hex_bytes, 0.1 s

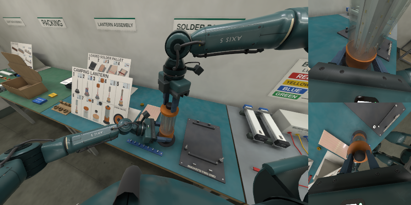R 60 264 296, -1 100 -1, 49 -1 -87, 40. L 66 446 297, 94 32 7, 7 1 -100, 70. Base. Camera 1278, 0 64 77, 100 0 0

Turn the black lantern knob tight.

7FE8038027FB7FA550A33800800800800800800743800800800
